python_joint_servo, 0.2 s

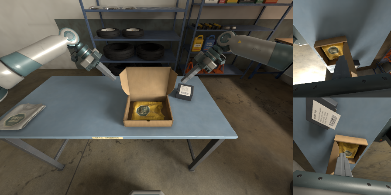R joints 101 48 -96 83 -53 73 -58, 674 -218 225, -1 57 -82, -100 0 1, 0. L joints 91 46 -76 86 115 -79 129, 679 195 239, 5 -58 -81, 100 0 6, 0. Torso joints 644. Base. Head 0 42. Camera 140 0 576, 74 0 -67, 0 -100 0
right.servo_j([1.769, 0.830, -1.680, 1.450, -0.930, 1.281, -1.021])
right.gripper.move(0.000)
left.servo_j([1.581, 0.807, -1.330, 1.496, 1.999, -1.376, 2.247])
left.gripper.move(0.000)
torso.move(0.644)
base.move(0.000, 0.000, 0.000)
head.move(0.001, 0.733)

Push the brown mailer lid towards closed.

right.servo_j([1.767, 0.794, -1.673, 1.392, -0.925, 1.300, -1.038])
left.servo_j([1.584, 0.773, -1.353, 1.428, 2.023, -1.408, 2.242])
torso.move(0.647)
